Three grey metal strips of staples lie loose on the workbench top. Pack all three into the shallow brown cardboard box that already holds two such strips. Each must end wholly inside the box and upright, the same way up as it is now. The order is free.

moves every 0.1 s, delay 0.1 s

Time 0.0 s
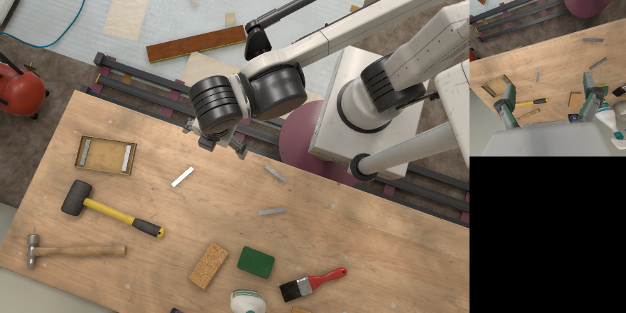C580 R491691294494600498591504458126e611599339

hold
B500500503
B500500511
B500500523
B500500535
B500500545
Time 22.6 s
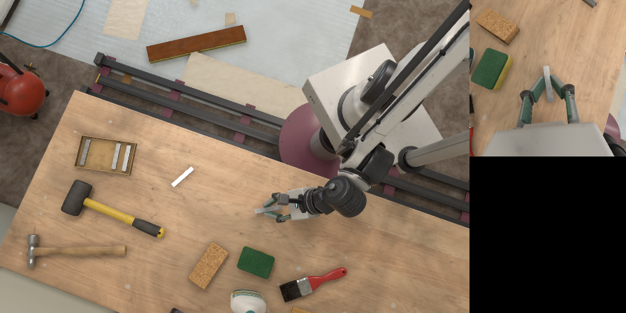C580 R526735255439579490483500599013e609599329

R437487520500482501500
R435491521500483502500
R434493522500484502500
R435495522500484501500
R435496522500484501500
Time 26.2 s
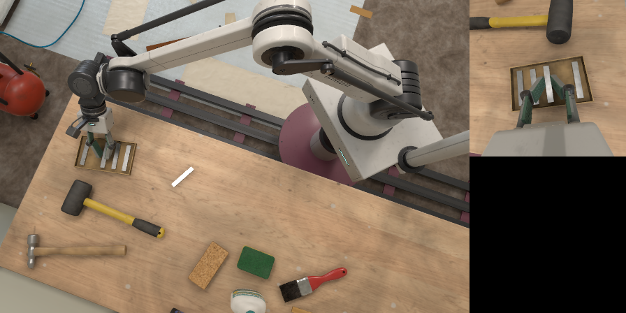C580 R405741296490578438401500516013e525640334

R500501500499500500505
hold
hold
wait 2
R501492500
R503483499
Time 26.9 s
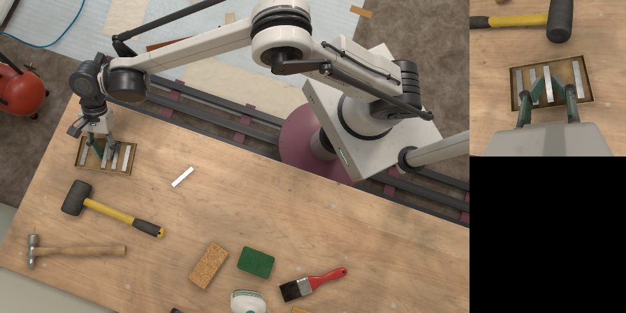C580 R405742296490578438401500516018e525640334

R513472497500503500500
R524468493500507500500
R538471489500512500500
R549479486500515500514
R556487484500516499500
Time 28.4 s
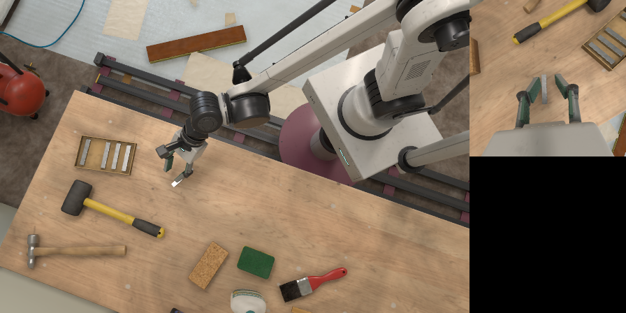C580 R462734280455578455430500571032e577605326

R505517499501503499500
R502510500
R500505500
hold
R500501500
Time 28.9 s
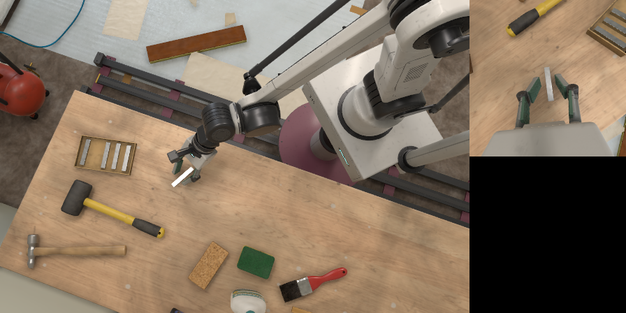C580 R464740280454578458433500574032e574606324

R500501500
hold
hold
hold
R500504500499500500500
R500507500499501501493
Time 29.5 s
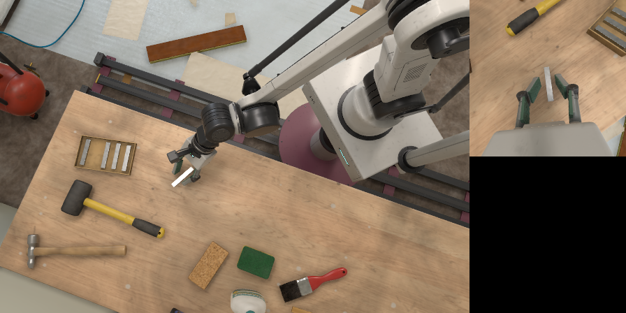C580 R464740280454578458433500574032e573606324

R500508500
R500505499
hold
R500501500
hold
R500500500500500500484
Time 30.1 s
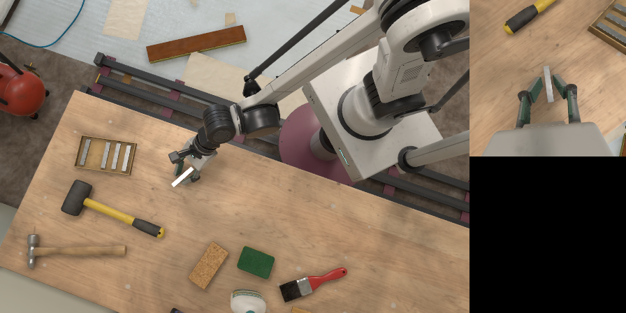C580 R464742280453577458433500575025e571607324

R500500500
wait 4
R500500500500500500496
R500500500500500500504
hold
hold
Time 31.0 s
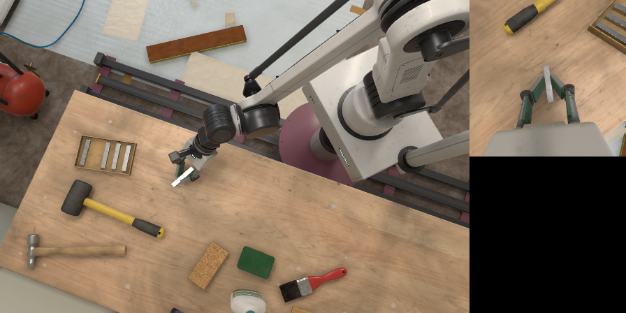C580 R464743280453577458433500575013e571607324

hold
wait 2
R499491500
R496481501500499500500
R486471504500496500500
R473467507500492500500
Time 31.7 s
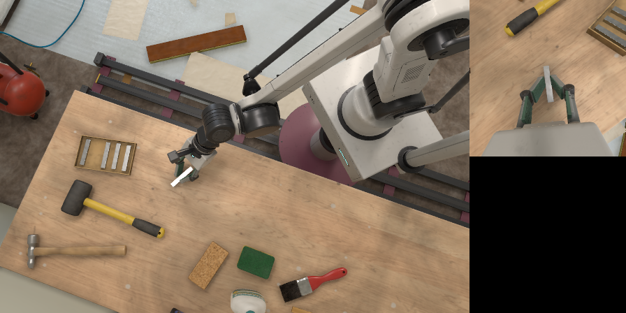C580 R464738280453578458433500574013e575605325

R457472511500488500500
R447479514499486500500
R440487516499484500500
R438492517499484501500
R437496517500484501500
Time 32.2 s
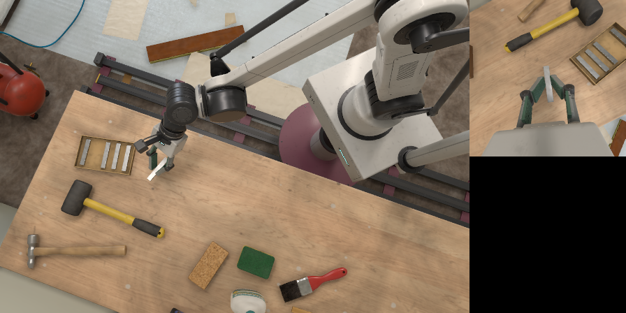C580 R443728285464578449419501559013e563610328

R437498517500484501500
R437500517500484500500
R438501517500484500500
R439504517500483501500
R444507515500483501500
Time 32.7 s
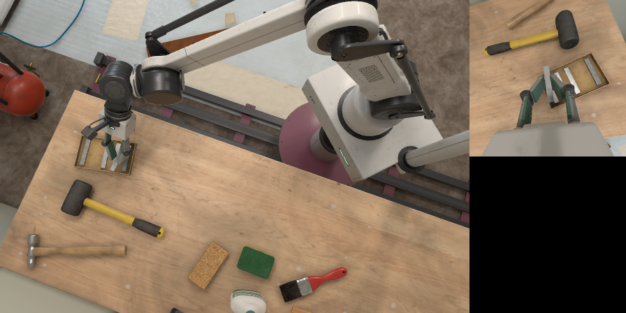C580 R415728293478578441407501537013e538626332

R454510513499484501500
R467512509499487501500
R480513505500491501500
R490513503500495500500
R496510501
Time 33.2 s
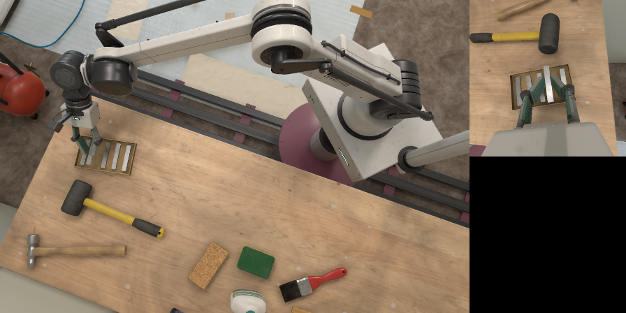C580 R398732297490577438401500516013e523643335

R499506500500499500500
hold
hold
hold
R500506501
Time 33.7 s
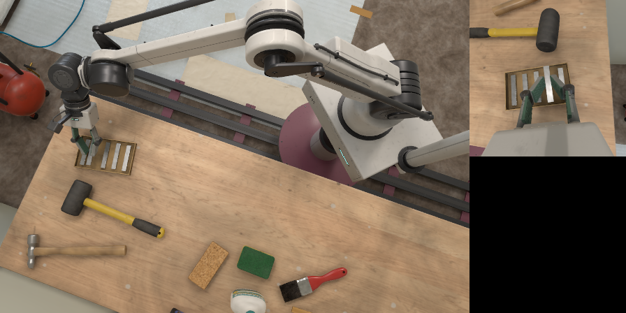C580 R397734298491577437401500515013e522644335

R500513501
R500517501
R500516500
R500513500
R500509500
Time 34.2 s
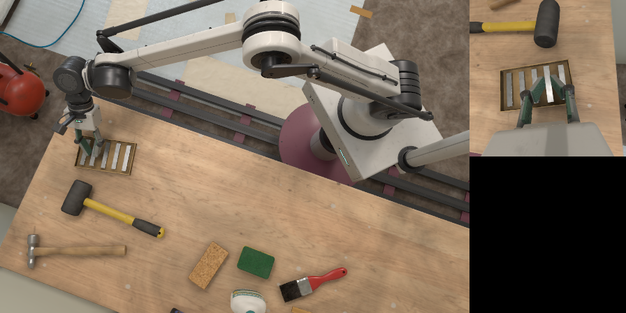C580 R397741298491577437401500515013e520646335

R500505500
R500502500500501500510
R500501500500501500505
hold
hold
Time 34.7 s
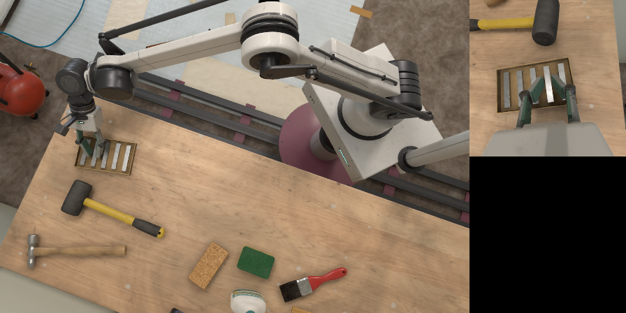C580 R397742298490577437401500516018e520647335

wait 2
R500491501
R500480502
R501464506
R502454510
R503447517
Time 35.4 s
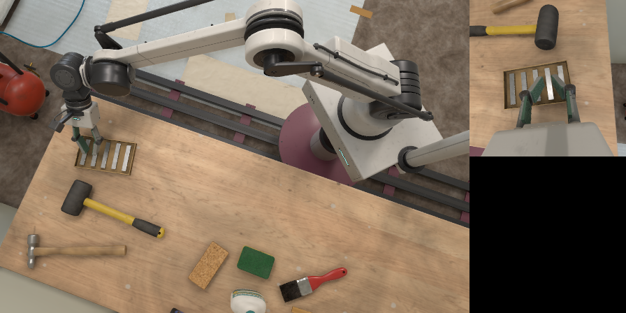C580 R397734299490578438401500516018e522644335

R504447521500500500540
R503453522500499500540
R503462521500500500540
R502473516499500500540
R502482511499500501540
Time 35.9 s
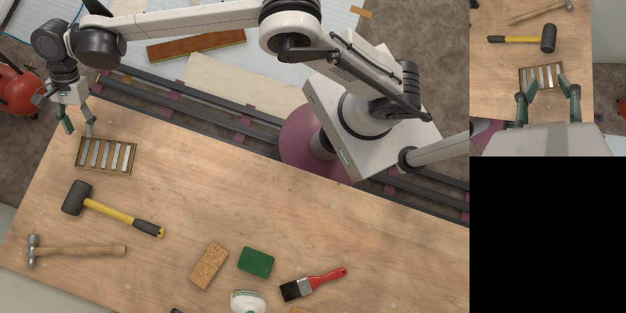C580 R399713308491578438401500515050e528636338

R501491506500500501540
R500497503500500500540
R500500501500500500540
hold
R500500500
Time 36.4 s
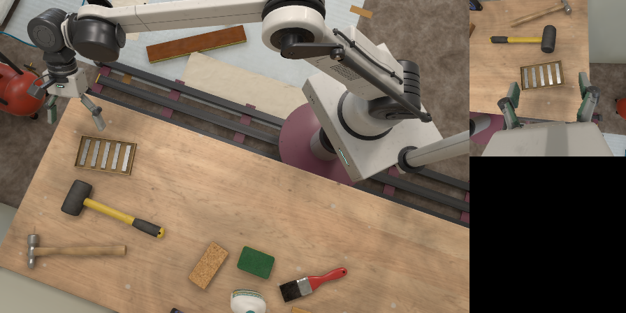C580 R399710310490577438401500515121e530635340

hold
hold
hold
hold
hold
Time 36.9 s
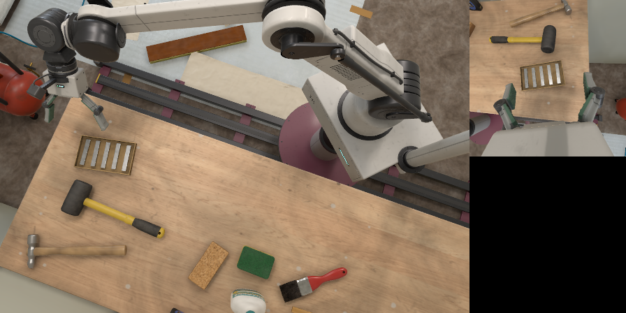C580 R399709310490577438401500515126e530635340

hold
hold
hold
hold
hold
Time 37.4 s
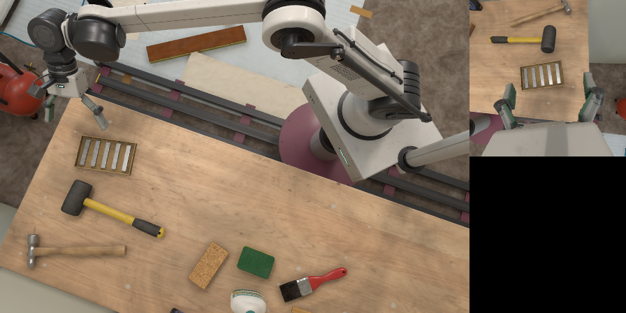C580 R399709310490577438401500515126e530635340

done
